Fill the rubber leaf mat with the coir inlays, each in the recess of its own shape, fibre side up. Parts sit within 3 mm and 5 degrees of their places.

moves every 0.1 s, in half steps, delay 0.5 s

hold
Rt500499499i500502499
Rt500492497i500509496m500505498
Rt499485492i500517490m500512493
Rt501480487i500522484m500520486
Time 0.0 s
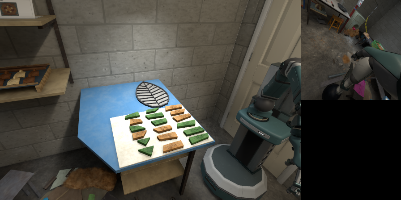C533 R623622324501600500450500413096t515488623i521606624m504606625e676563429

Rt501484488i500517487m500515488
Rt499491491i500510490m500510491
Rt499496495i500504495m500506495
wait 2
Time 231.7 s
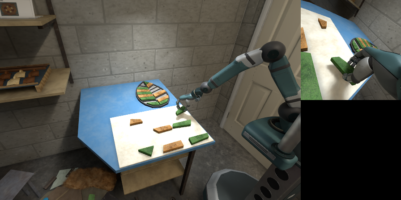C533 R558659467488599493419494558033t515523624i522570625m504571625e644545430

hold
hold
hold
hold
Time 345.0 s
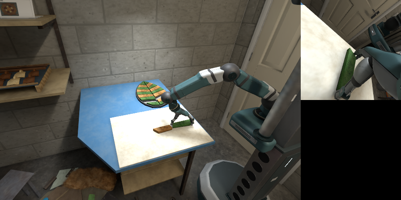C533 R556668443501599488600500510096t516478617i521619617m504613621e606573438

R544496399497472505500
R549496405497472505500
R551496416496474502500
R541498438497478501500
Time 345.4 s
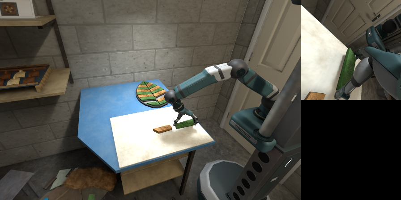C533 R560662428501599487597502523096t516478617i521619617m504613621e611566429

R527500461497486501500
R514500483
R504498498499498502500
hold
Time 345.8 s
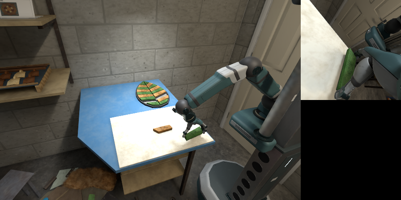C533 R570661407500599486591506542096t516478617i521619617m504613621e618559418

hold
Rt499503501
hold
B502500500
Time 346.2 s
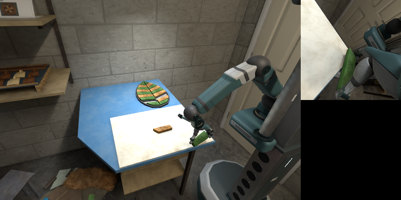C533 R574661401500599485588507548096t516478617i521619617m504613621e621557414

B507500500
R500500500 B515500500
B523500500
B531500500
B538500499
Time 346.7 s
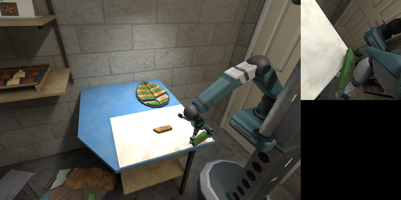C533 R574661402500599484588507548096t515478617i521619617m504613621e621557415

B545500499
B551500499
B557500499
Rm501498501 B562500499
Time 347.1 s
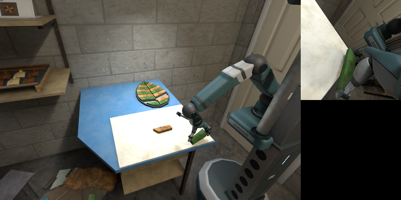C533 R572661408500599485588507548096t515478617i521619617m504613621e618557423

B567500499
B570500499
B572500499
B573500499
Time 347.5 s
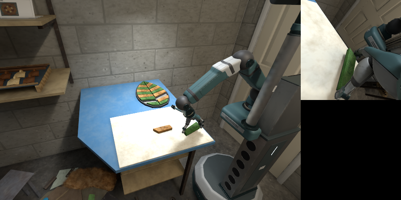C533 R565661427500599485588507548096t515478617i521619617m504613621e611557443

Ri499489505 B574500499
B574500499
B573500499
B571500499
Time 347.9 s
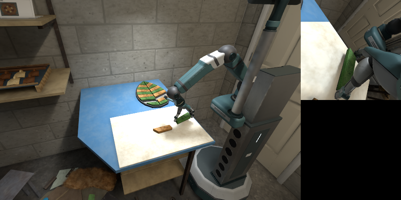C533 R556661454500599485588507547096t515478617i521619617m504612621e602557471

B569500499
B564500499
B560500499
B555500499
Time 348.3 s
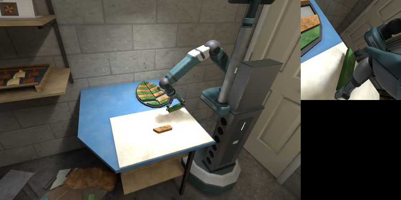C533 R546661484500599484588507547096t515478617i521619617m504612621e592557500

B549500499
B542500499
B535500500
B528500500
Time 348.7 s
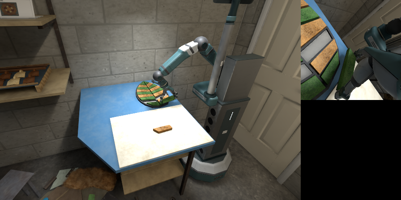C533 R537661511500599484588507547096t515478617i521619617m504612621e583557526

B520500500
B512500500
hold
hold
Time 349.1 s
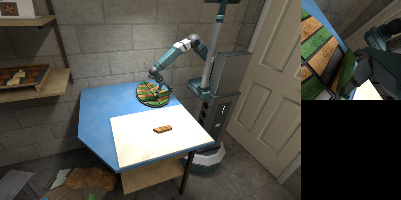C533 R531661530500599484588507547096t515478617i521619617m504612621e577557544

hold
Rt500502500
hold
hold
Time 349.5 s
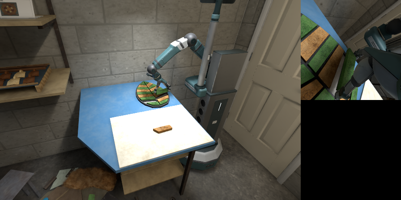C533 R528661537500599484588507547096t515478617i521619617m504612621e575557549

R499508497501500498500
R502516494502500497500
R500520493503500495500
R501516496
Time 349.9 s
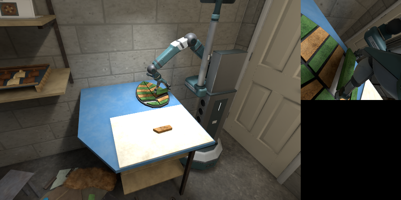C533 R529661537500599485588507547096t516478617i521619617m504612621e576557549

R501510498501500498500
hold
hold
hold
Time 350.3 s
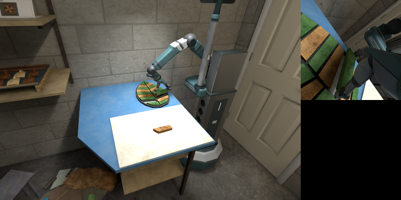C533 R529663536502599486588505547096t516479617i521619617m504612621e574559548

hold
R498508499501500498500
R498518496
R499522497
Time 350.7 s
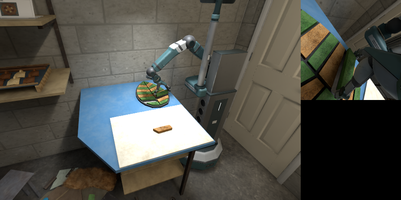C533 R529665536503599486588504547096t516479617i521619617m504612621e573560547

R500518500t497501501i500491504m500499500
R500510500500500500500t499500500i500497501
Rt501499499i500501499m500501499
Rt501498498i500503498m500504498
Rt503495497i499505497m500505497
Rt498492495i499505495m500509494
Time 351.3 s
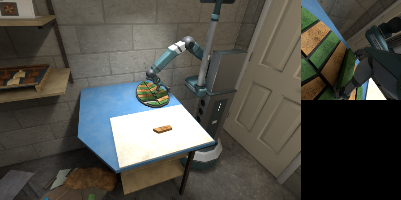C533 R529668535504599487588503547096t516479617i521619617m504612621e571562547

Rt499495497i500502497
Ri500499500
R502498501
R502488501
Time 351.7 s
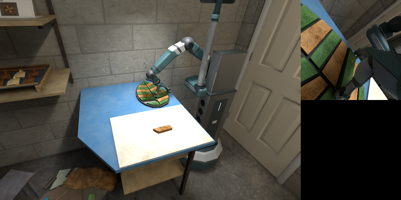C533 R529669535504599487588503547096t516476616i522622615m504615620e571563547

R500476500t500500501i500499500
R500472500i500499500
R500476500
R500486500
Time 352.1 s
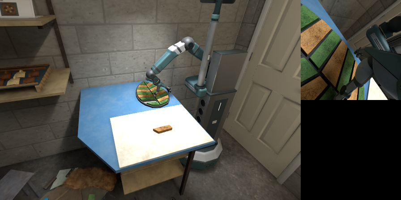C533 R529669535504599487588503547096t515470612i521624613m504623615e571563547

hold
hold
hold
B497500500
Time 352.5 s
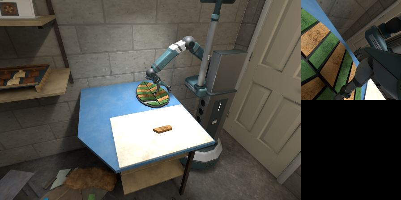C533 R529665535504599487588503547096t515471613i521622613m504623614e573560547

B488500500
B475500500
B462500500
B451500501
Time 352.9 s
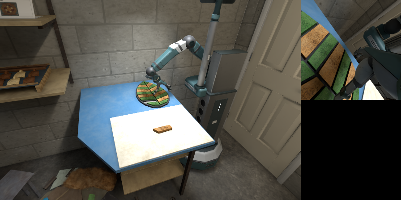C533 R529664535504599487588503547096t515471613i521622613m504623614e573560547

B443500501
B437500501
B435500500
B434500500
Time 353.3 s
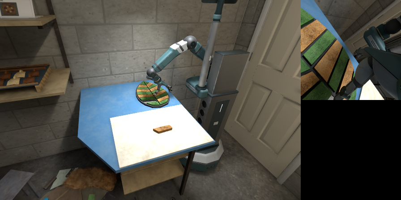C533 R531664527504599487588503547096t515471613i521622613m504623614e576560539

B437500501
B443500501
B452500501
B462500500
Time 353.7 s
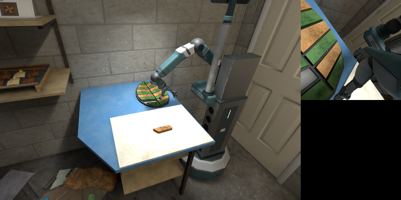C533 R538664506504599487588503547096t515471613i521622613m504623614e581560521

B475500500
B488500500
hold
hold
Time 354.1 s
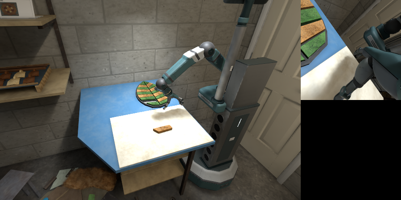C533 R547664479504599487588503547096t515471613i521622613m504623614e591560491

hold
hold
R494494491491488503500t500503501i500497502m500497502
R488490482481474506500t500505503i500496504m500495504
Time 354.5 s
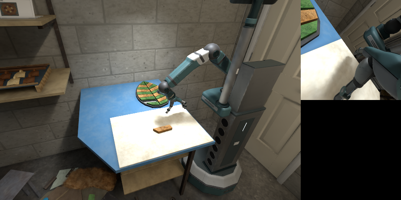C533 R549664472504599487588503547096t515471613i521622613m504623614e594560485

R485484473472462509500t500504502i500496503
R482480466466452513500i500496503m500496503
R482478463465444515500t500501501
R480478462464440517500t500502501
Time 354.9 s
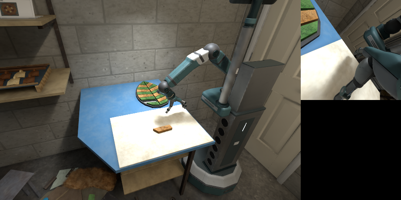C533 R549664472504599485587504550096t515471613i521622614m504622615e594560485

R480480462466438518500t500501501i500498501
R481480460469436520500t500503501i500496502m500498501
R483482461472434519500t500501500i501500500m500500501
R485484463474432521500i500501499m500501500
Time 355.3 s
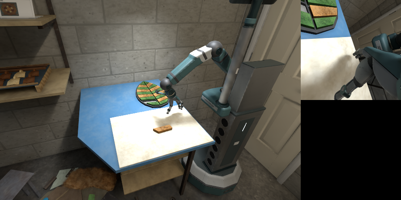C533 R545660464504593464565525572096t515476616i521617618m504617619e598555485

R485486465478434521500t500499500i500502499
R485488465480434522500m500500499
R487492466484432523500
R488494468486430524500
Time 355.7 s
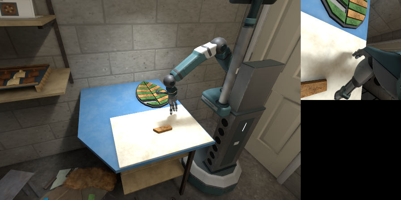C533 R541655455513584448522549584096t515478617i521614619m504616620e603551485

R487496469489432526500
R489498470491432528500
R488504472495432528500
R486506471497432529500
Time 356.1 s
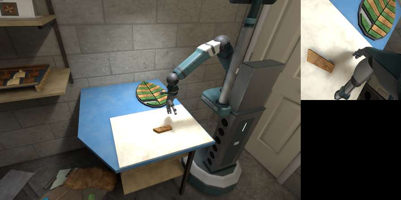C533 R539653448527580446473560575096t515478617i521616618m504616619e606548484

R487510474500432532500
R485512475502434533500
R484514477506436533500
R484518477508436535500
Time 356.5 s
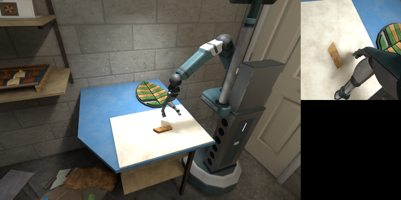C533 R537653442536583458430554547096t515478617i521616618m504616619e609547484

R482520477511436537500
R482522480513438538500
R482524480514444536500
R484522481515450535500
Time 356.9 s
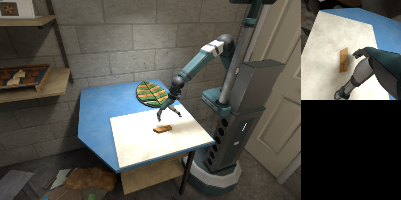C533 R533656437532592477406535507096t515478617i521616618m504616619e609547482

R489518488512462528500
R493510493507476517500
R495504497503488509500
R498502499502494504500
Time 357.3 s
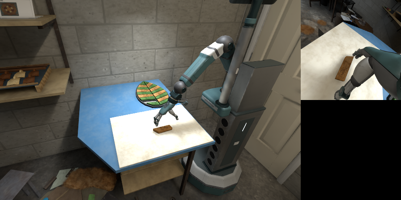C533 R528660434513599496406511466096t515478617i521616618m504616619e608549480

hold
R500500500500500500500
R500500500
hold
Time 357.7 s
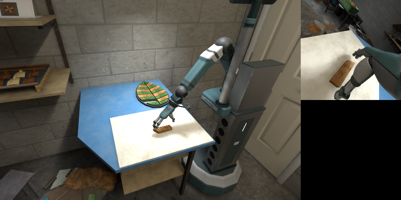C533 R526663432498600504414500448096t515478617i521616618m504616619e607550479

R502502501
R502512501
R500524500
R500530500
R500526500
R503516499
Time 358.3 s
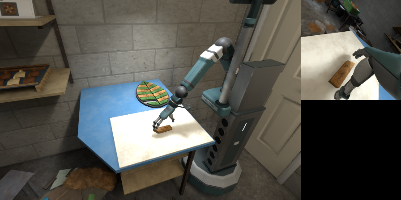C533 R526663432498600504415500448096t515478617i521616618m504616619e607550478

hold
hold
Rt500505503i500494504m500495504
Rt500512506i500488507m500489506
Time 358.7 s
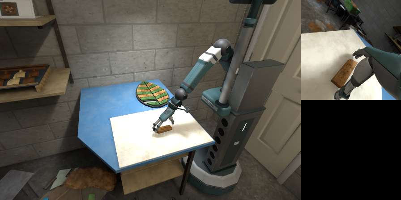C533 R526668432498600504415500448096t515478617i521616618m504616619e605552477

Ri500487506m500488505
Rt500511504i500486504m500488503
Rt500511502i500490501m500495501
Rt500498499m500502499
Rt500501501i500499501m500497501
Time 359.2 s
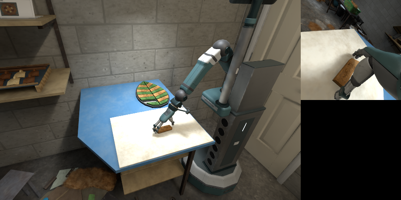C533 R526670432498600504415500448096t515480619i521613620m504614621e604553477

Rt500506502i500497502m500495501
Rt500512503i500494502m500494501
hold
Rt500514504i500491501m500492501
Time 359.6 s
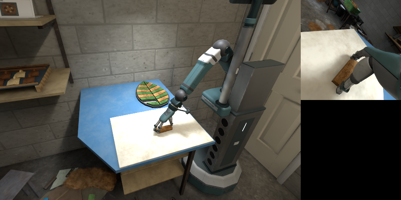C533 R526669432498600504415500448096t515488623i521599625m504606625e604553477

hold
hold
Ri499493500
hold
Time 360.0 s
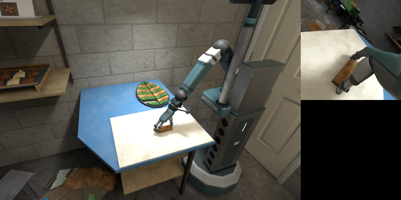C533 R526669432498600504415500448096t515488623i521598626m504605625e604553477

R500498500
R500484500
R499468502
R498458513500502500500
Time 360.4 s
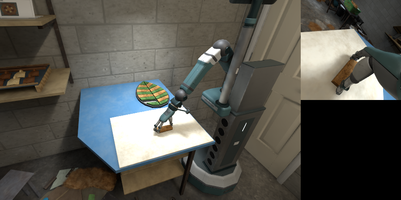C533 R526669432498600504415500448096t515487623i521597626m504604625e604553477

R495456528501506498500
R491470552502510497500
R487482571502514497500
R488492580502514497500
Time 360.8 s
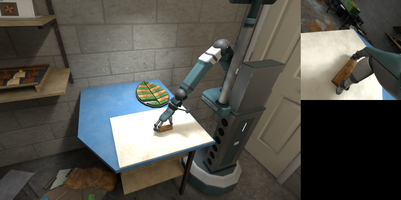C533 R526666432498600504415500448096t515488623i521597625m504604625e605552478

R491496576503514495500
R495498560502512497500
R496498541501508498500
R497498522501504498500
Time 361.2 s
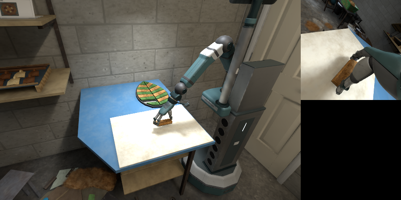C533 R524660442500600505412502453096t515488623i521597625m504604625e608548483

R499500509
hold
hold
B501500500
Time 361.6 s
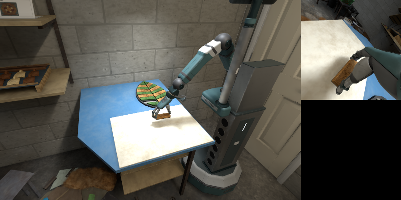C533 R523659453502600506408504460096t515488623i521597625m504604625e608546487

B507500500
B519500500
B533500500
Rt499514503i500492501 B546500500
B555500500
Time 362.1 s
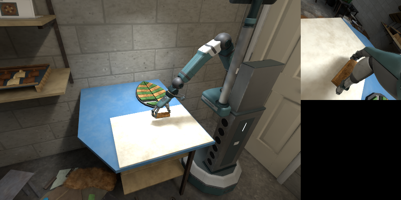C533 R523659455503600506408505461096t515488623i521597625m504604625e608546488

B561500501
B564500501
B564500501
B559500500
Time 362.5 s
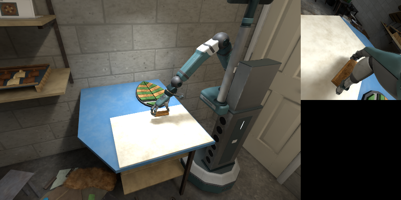C533 R520659464503600506408505461096t515488623i521597625m504604625e604546500

B551500500
B541500500
B528500500
B514500500
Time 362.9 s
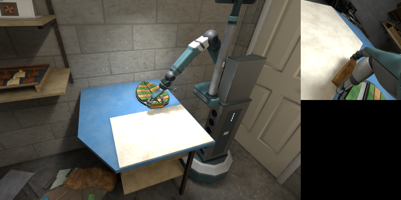C533 R512659488503600506408505461096t515488623i521597625m504604625e596546525

hold
hold
hold
hold
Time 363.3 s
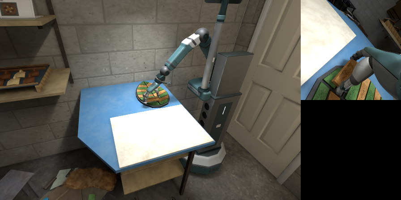C533 R505659507503600506408505461096t515488623i521597625m504604625e590546542

hold
hold
R497508508503498499500
R497514515
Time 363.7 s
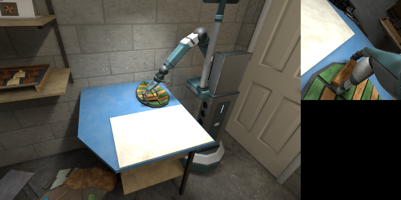C533 R505659509503600506408505461096t515488623i521597625m504604625e590546542

R496516517504498498500
R495514514504498498500
R496508509
R499504504
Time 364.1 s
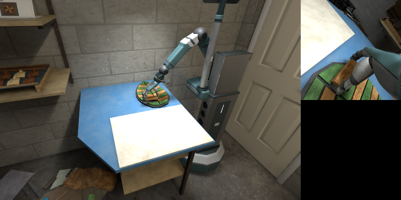C533 R505659509503600506408505461096t515488623i521597625m504604625e590546542

hold
hold
Rm501494500
hold
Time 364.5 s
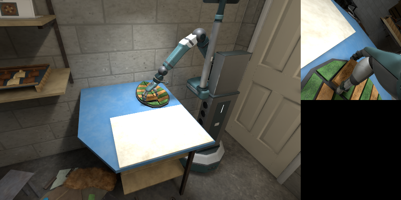C533 R504663512504599509409508460096t515488623i521597625m504604625e588548543

hold
R499506502499500502500
R501516503499500504500
R501520503
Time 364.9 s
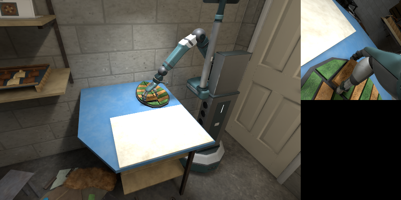C533 R504663513504599509409508460096t515488623i521597625m504604625e588548543

R501520503
R502518501
R502516501t499511503i500494501m500495500
R500510500t500504501i500498500m500498500
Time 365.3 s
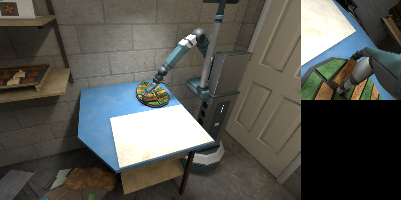C533 R504664513503600509409506460096t515488623i521597625m504604625e587548543

Rt500499500i500501500m500501500
Rt500497499i500503500m500503500
Rt500496498i500505500m500505499
Rt500493496i500513496m500510496
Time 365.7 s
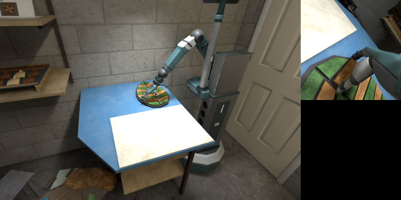C533 R504668513503600509409506460096t515487623i521597625m504604625e585550542

Rt500496498m500505498
Rt500499499i500507497
hold
hold
